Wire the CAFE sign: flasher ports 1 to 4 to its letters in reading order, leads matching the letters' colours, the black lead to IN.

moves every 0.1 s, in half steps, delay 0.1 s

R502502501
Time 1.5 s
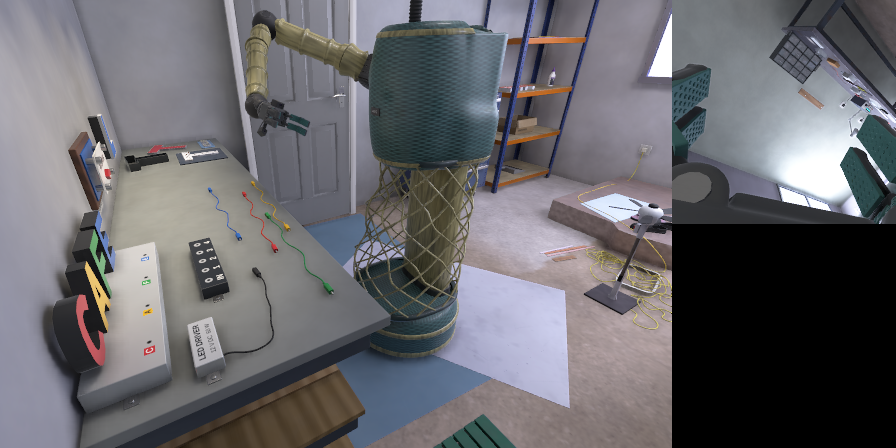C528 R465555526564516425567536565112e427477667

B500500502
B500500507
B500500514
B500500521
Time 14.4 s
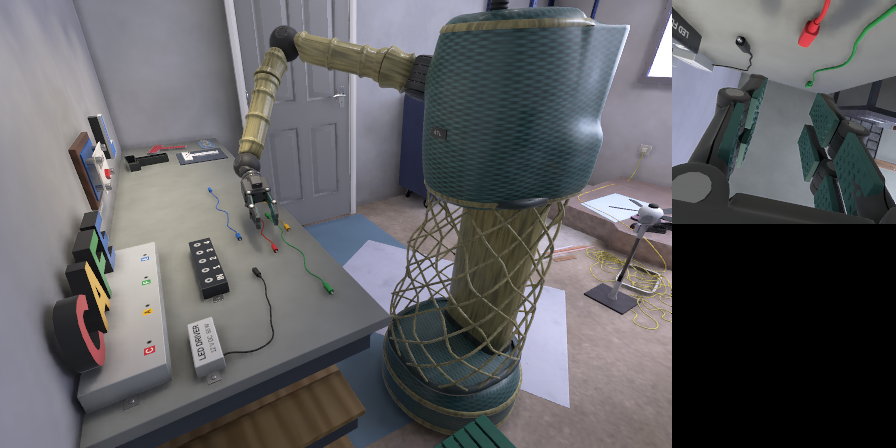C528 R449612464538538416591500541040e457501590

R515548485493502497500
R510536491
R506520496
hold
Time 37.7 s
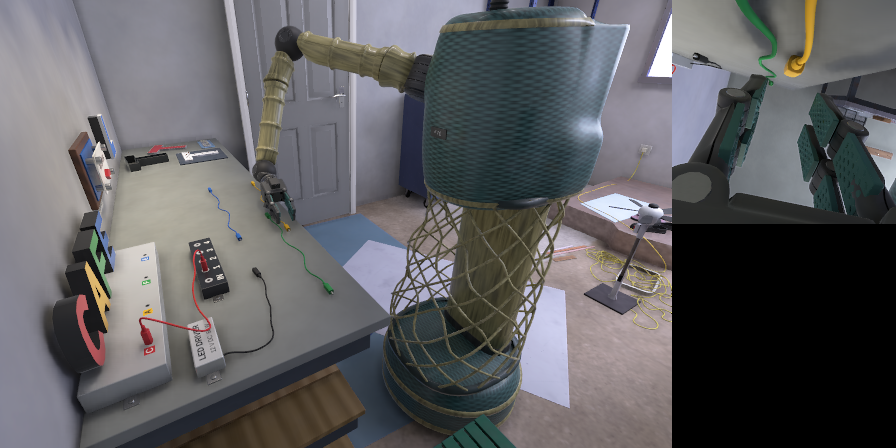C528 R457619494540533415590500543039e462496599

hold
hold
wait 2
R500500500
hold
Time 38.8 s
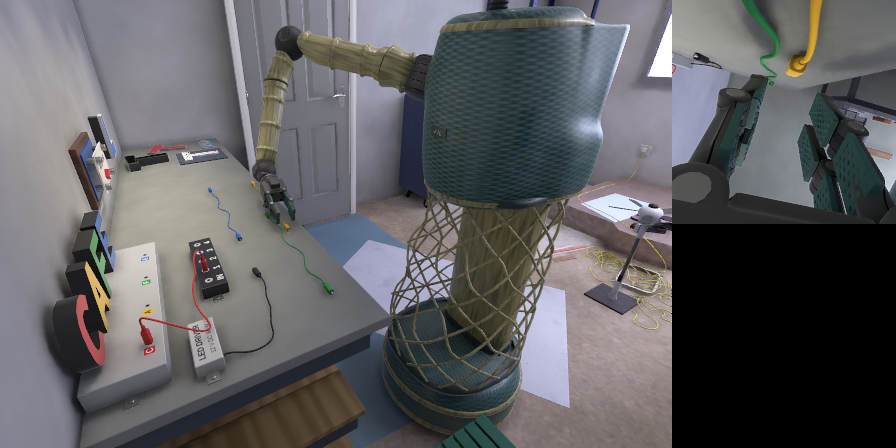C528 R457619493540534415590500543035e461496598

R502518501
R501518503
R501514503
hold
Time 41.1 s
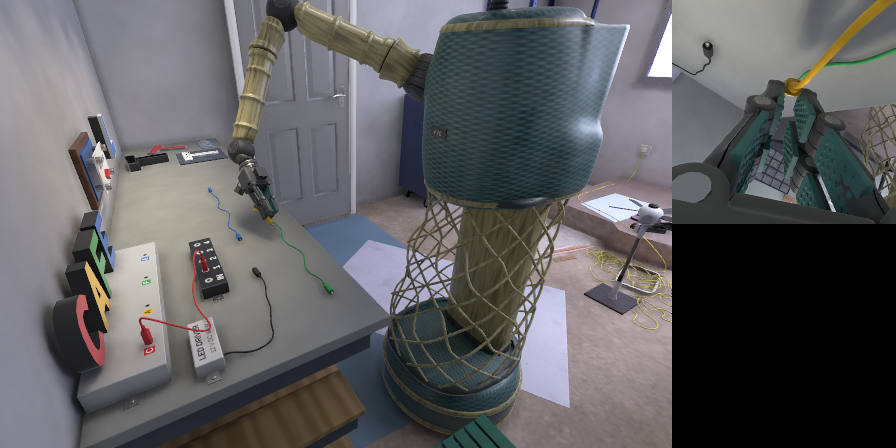C528 R446609477542568440562527573012e462467565

R465486450515472541500
R464488452515472541500
R464488452515470541500
R465488450515470541500
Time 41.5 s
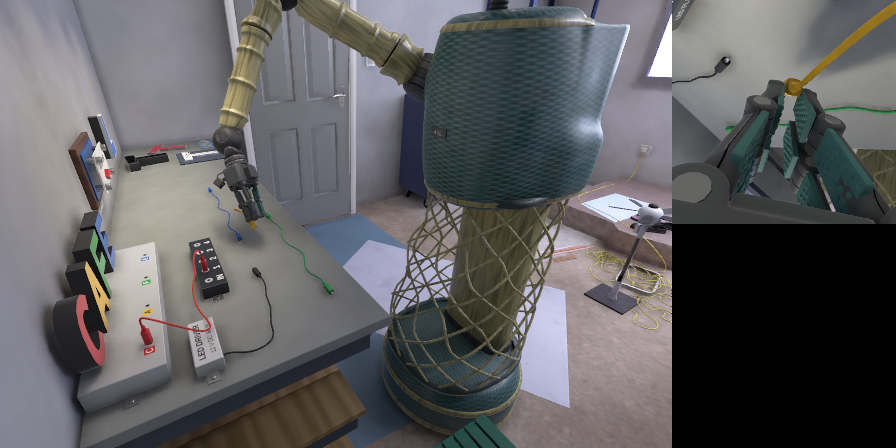C528 R438606467531584455538533587012e465458547

R463488449515472541500
R463488449517472542500
R465488450515470541500
R465488450515470541500
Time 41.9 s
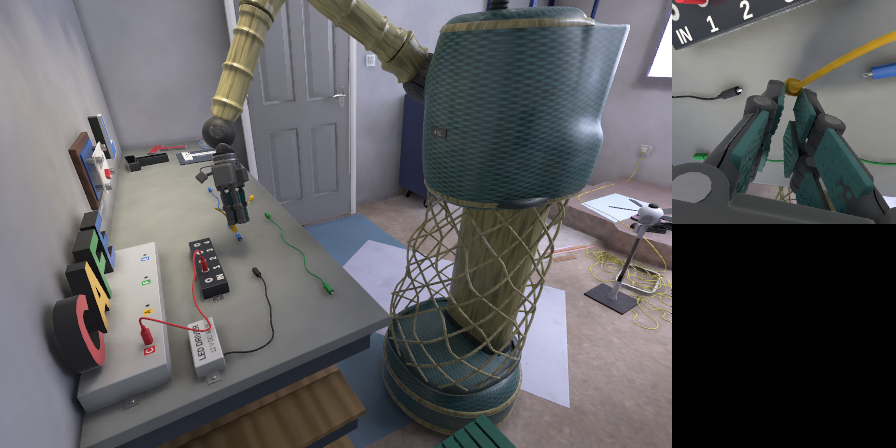C528 R429603454509596473503527596012e476448516

R462488451515472541500
R464488452515472541500
R467490455514472539500
R469492461514476534500
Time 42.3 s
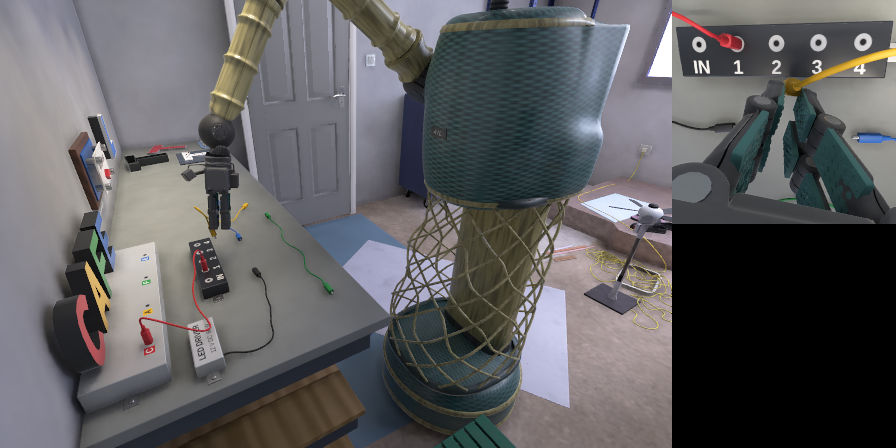C528 R420600442484597483475512596012e489446492

R476494470510482528500
R483496480507488520500
R492498492502494510500
hold
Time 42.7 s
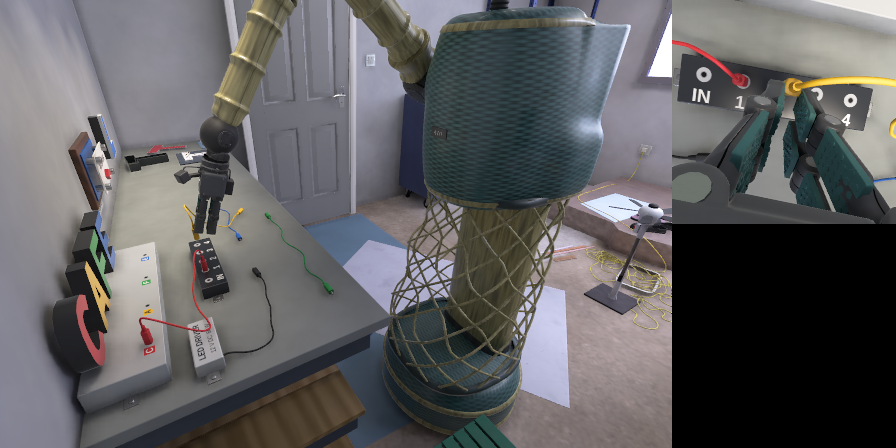C528 R416598436470594487462500593012e496447481

hold
hold
hold
hold
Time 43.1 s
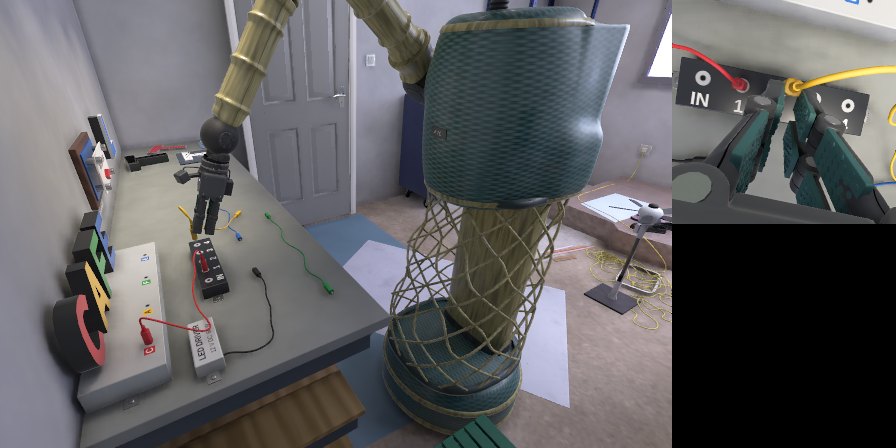C528 R415598436469594487461500592012e497447480

hold
hold
hold
R507524503501498503500
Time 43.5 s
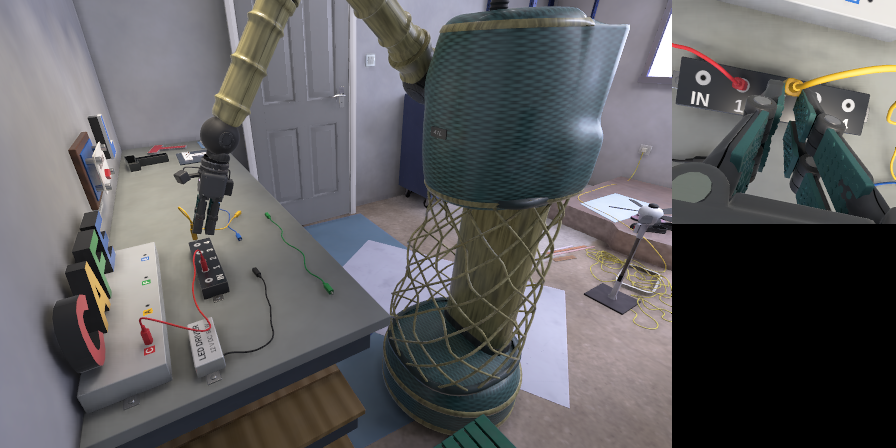C528 R415598436469594487461500592012e497447480

R509546504503498503500
R508558501503500503500
R504552500
R506538502501500503500
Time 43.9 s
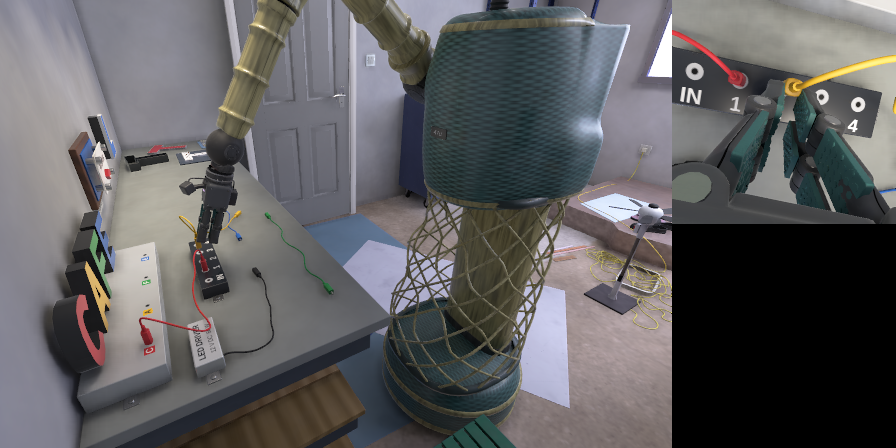C528 R417608436467594489461497592012e495454474

R503524503
R501518503
R498516504
R500510504
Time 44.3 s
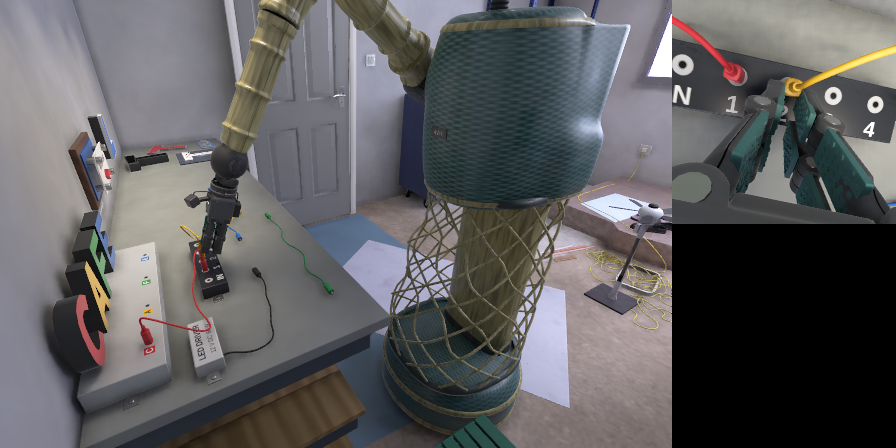C528 R417613436466593489461497592012e495457472

R503508503
R503506503
hold
hold
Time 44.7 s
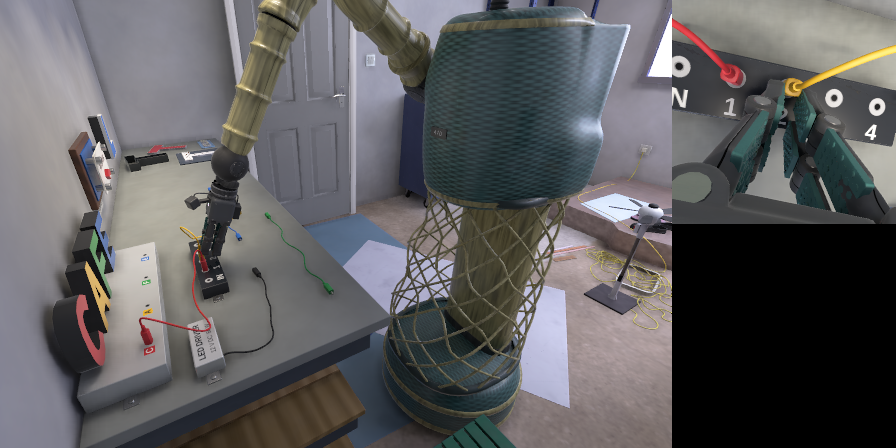C528 R417614436465593489461497592012e495457471

R503508503
R503512503
R503516503
R503518503
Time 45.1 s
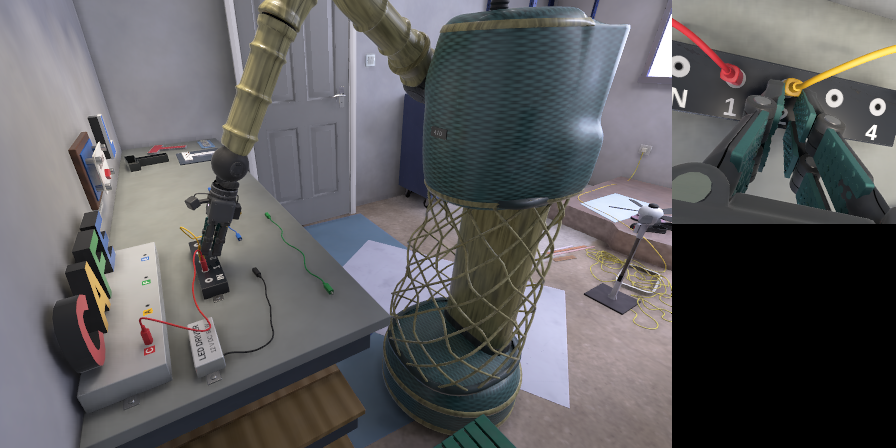C528 R417614436465593488461497592012e495458471

R503520503
R503518503
hold
hold
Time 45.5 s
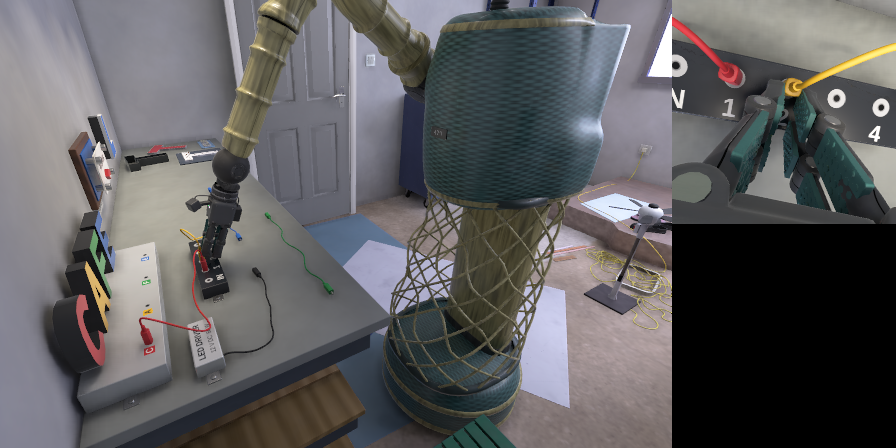C528 R417616436465593488461497592012e494459471

R503506503
R503498503
R503496503
hold
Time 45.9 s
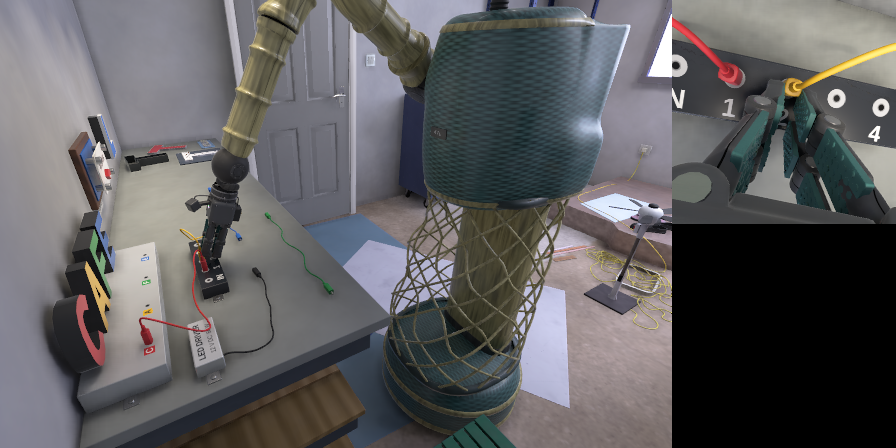C528 R417615436466593489461497592012e494458471

hold
R505500504
R505502504500500500517
hold
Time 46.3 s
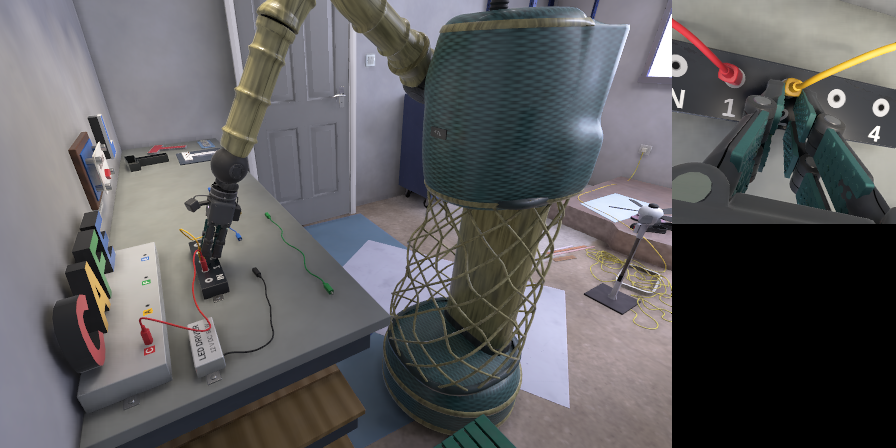C528 R417615436466593489461497592012e494458471

hold
hold
R501496503
R508476506
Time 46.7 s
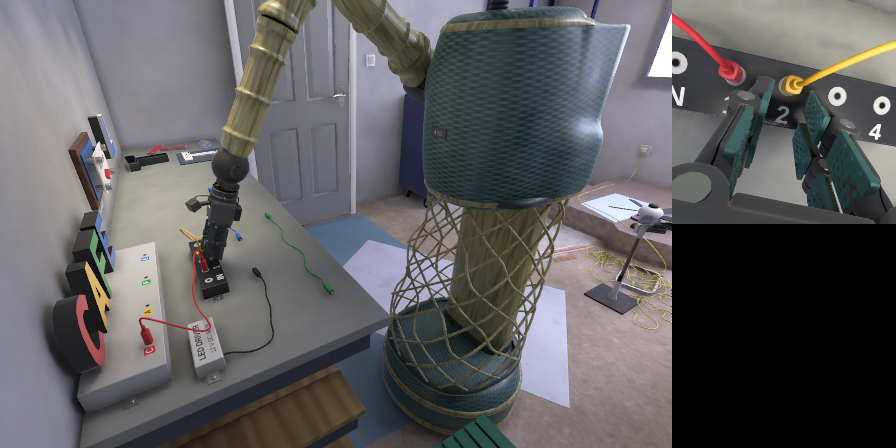C528 R417615436466593489461497592029e494458471

R516454513501500498500
R519444537508496492500
R514450558517490486511
R502474572528484475500
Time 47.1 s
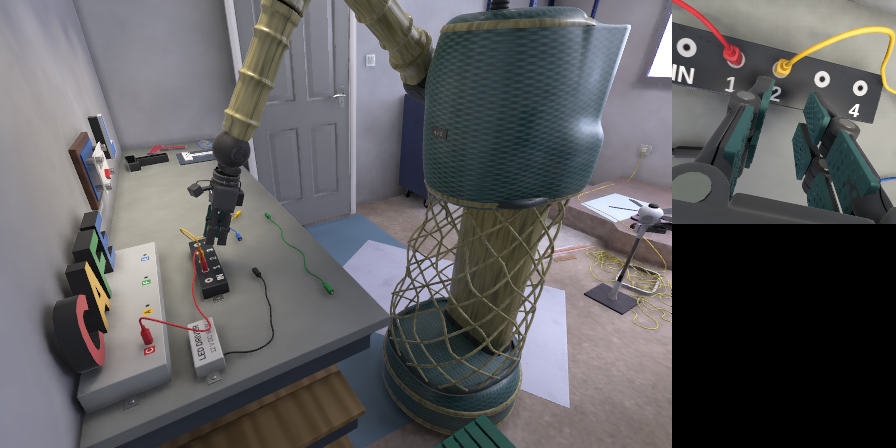C528 R421604443471596494457493590029e497448477

R490498579536480467500
R485510581538478466500
R485510581540478467500
R487510581541478465500
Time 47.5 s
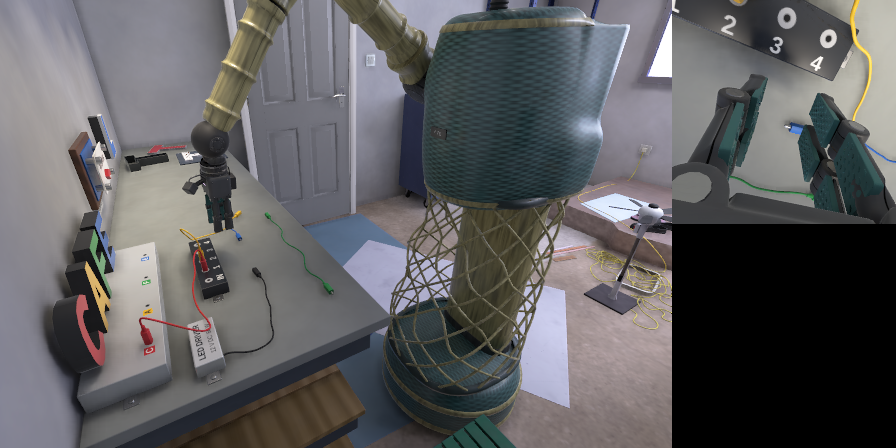C528 R418605459494598518440482578040e489452483

R485510581541478465500
R484510582540476467500
R485510581540476467500
R487508581540478467500
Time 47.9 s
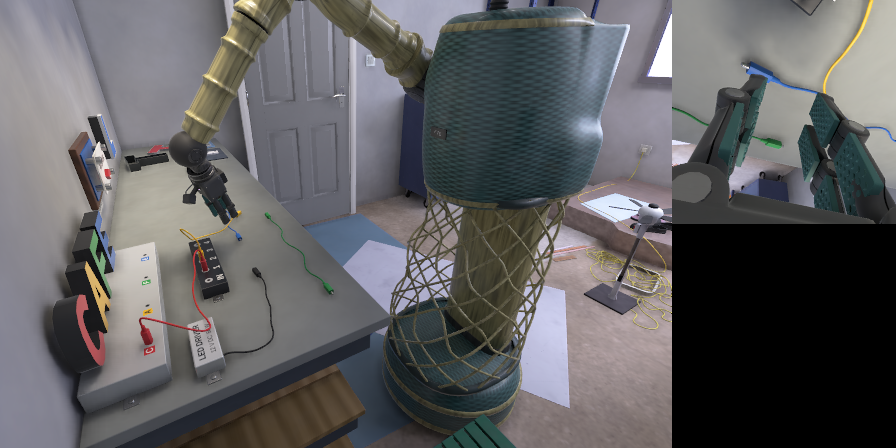C528 R415606477513588547423479560040e481464482

R485508581540478467500
R484508582542478468500
R485508581543476466500
R486506579541476465500
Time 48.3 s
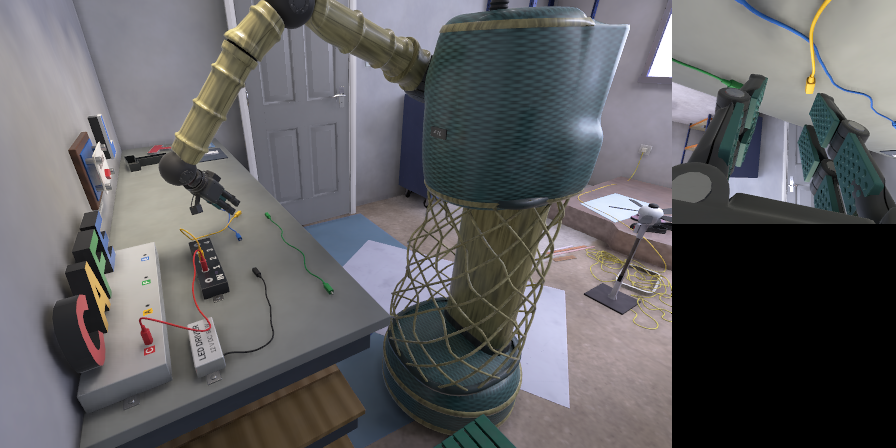C528 R412607494523565573410486541040e476479479

R486510579540478467500
R487526575537480470500
R491540566530482476500
R497546547519488486500
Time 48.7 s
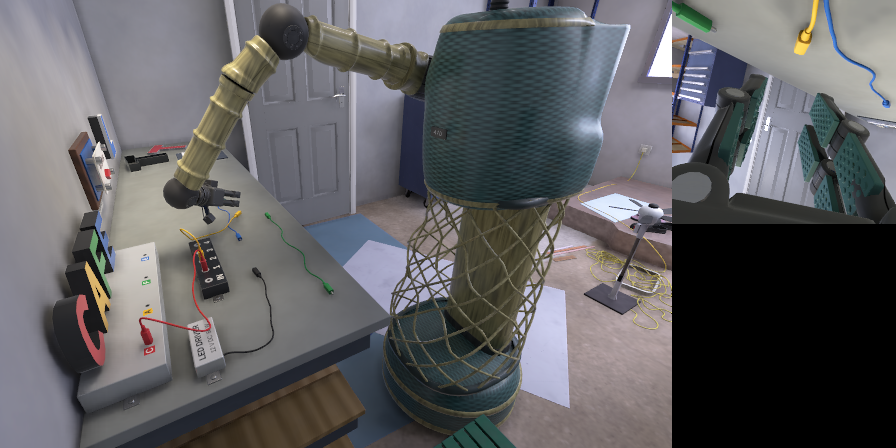C528 R409612510523538590403498525040e471496476

R503544529509494495500
R504528517
hold
R501502503
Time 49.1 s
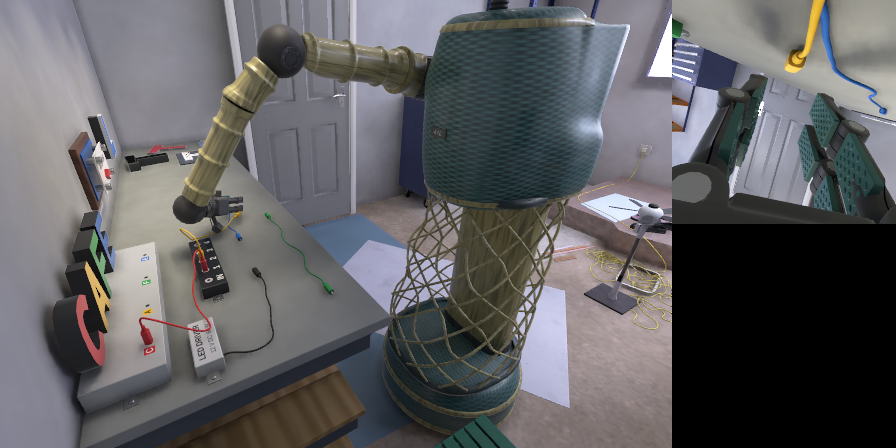C528 R409617513521534592403500523040e470502476

hold
hold
hold
R503508503500500500484
R505514504
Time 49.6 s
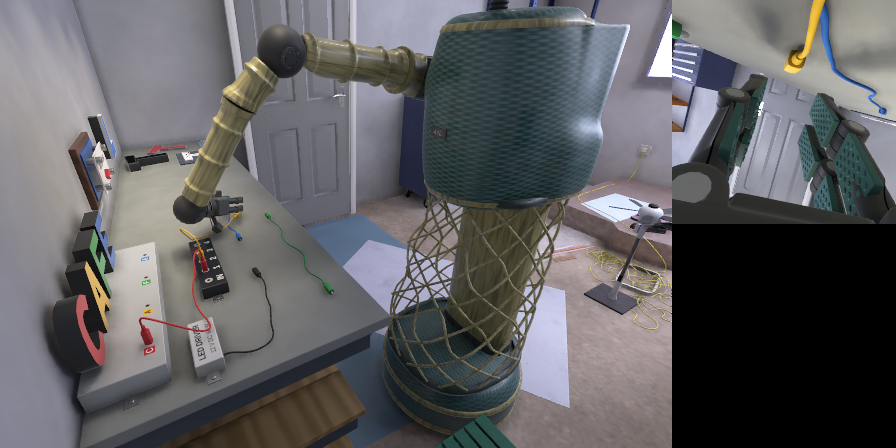C528 R409618513521534592403500522040e470502476

R505522504e491522507
R503524503e491524507
R502522505498500499500e496524498
R502518501498500499476e497524497
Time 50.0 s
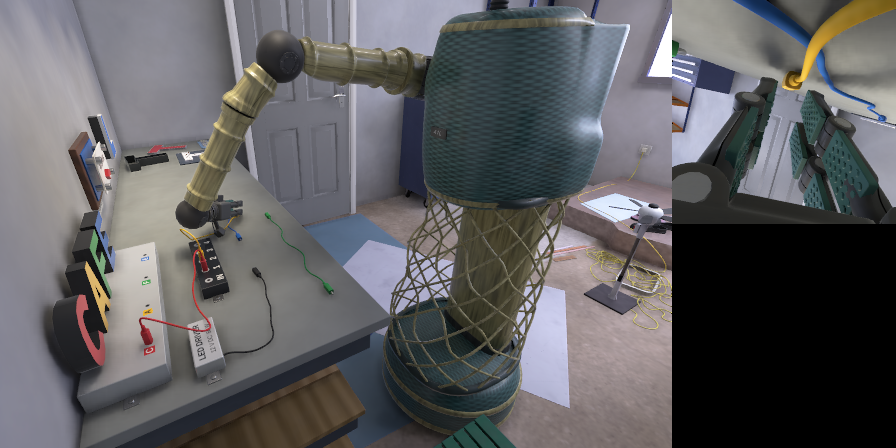C528 R410622514521534592403500523024e469504477

hold
R501504503
hold
R501500503
R500482500
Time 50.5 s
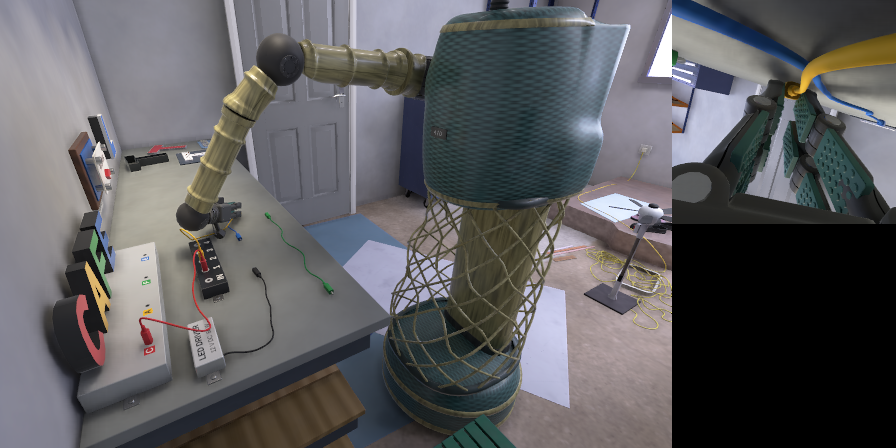C528 R410623514521534592403500523012e469506476

R500458496496500500500
R500436480485498500500
R497422462474494500500
R494418443468492499500
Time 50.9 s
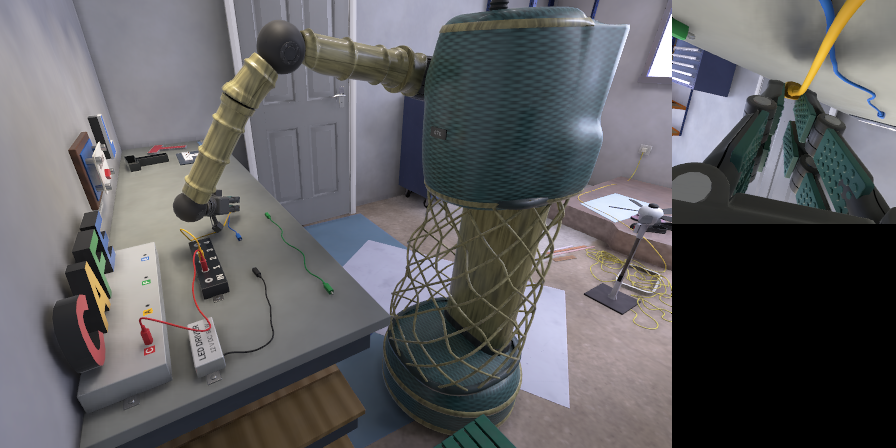C528 R410613510520541589402502521012e472490478

R493420430463494499500
R492422423463494499500
R492424423463492499500
R492430418463492499500
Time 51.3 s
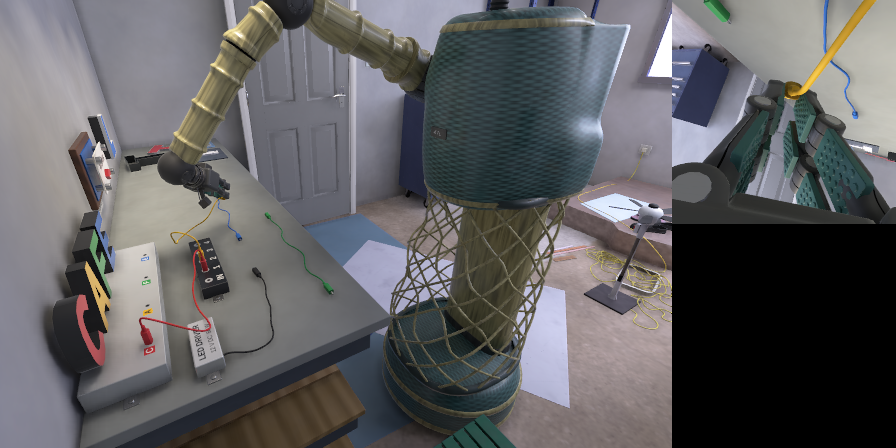C528 R408595494514564576401506513012e478468484

R490438411461492499500e509446541
R489450404461494499500e501464538
R489460399461494501500e498478530
R489470393461492499500e492492523
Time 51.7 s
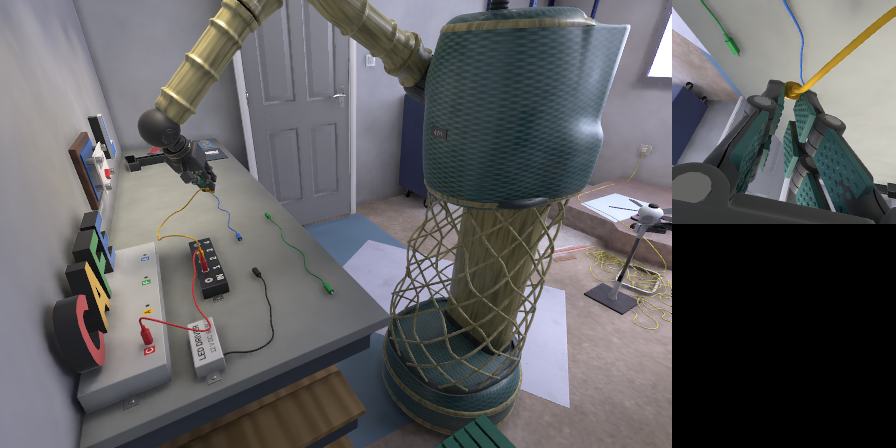C528 R405582473511582556401509505012e480457492

R489478389461492499500
R489490389461492501500
R489500389461492501500
R489502389461492501500
